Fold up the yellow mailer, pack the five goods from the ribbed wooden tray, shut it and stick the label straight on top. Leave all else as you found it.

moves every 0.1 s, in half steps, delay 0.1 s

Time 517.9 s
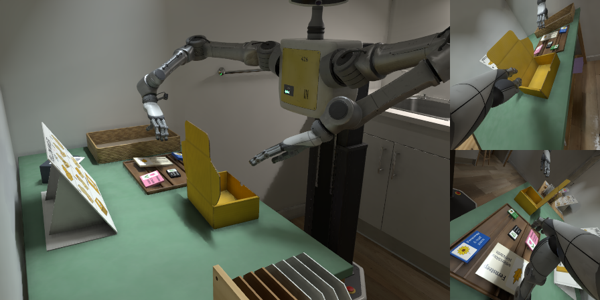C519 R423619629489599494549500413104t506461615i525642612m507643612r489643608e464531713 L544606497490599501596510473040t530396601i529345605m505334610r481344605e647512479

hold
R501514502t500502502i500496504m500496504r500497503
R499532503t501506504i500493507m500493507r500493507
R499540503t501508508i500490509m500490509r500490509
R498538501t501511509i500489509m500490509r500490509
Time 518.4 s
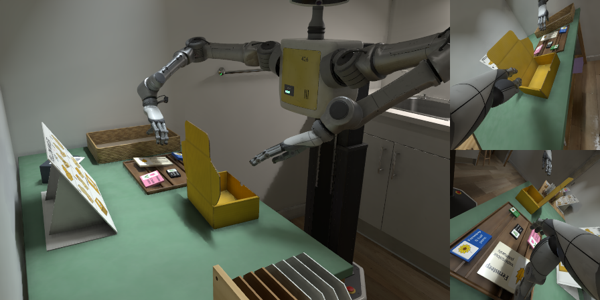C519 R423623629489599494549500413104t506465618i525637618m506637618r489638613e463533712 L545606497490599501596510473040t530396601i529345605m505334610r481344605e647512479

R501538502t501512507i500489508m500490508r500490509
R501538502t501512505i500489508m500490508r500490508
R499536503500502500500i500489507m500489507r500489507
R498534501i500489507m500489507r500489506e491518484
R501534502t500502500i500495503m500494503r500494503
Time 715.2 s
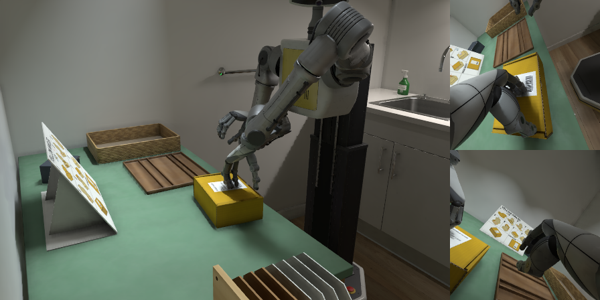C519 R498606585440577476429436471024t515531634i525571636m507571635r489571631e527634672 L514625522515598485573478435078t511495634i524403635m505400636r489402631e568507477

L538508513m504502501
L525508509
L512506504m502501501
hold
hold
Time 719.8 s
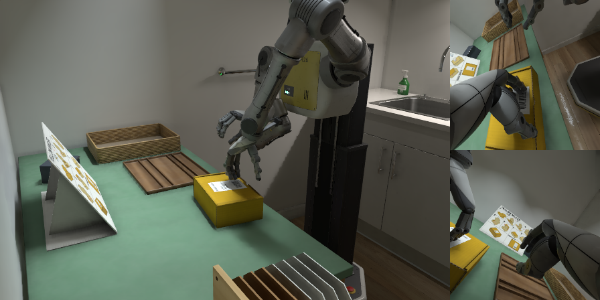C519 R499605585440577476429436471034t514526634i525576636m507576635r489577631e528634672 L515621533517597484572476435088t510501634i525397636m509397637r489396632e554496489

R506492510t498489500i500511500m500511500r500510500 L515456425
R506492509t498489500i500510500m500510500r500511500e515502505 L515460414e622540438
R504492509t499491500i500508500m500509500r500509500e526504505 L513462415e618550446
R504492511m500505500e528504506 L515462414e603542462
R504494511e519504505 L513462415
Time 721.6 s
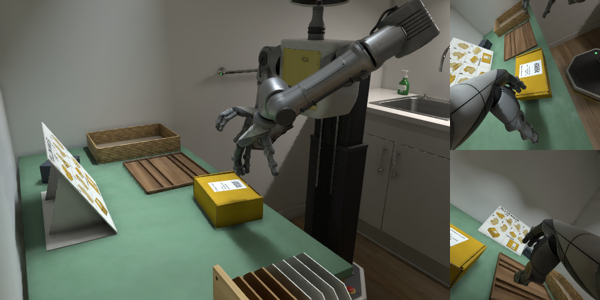C519 R500603588440577476429436471069t512508634i525593636m507593635r489594631e534635674 L522603495518597484572476435098t509506634i525392636m507391636r489391632e601506470

done
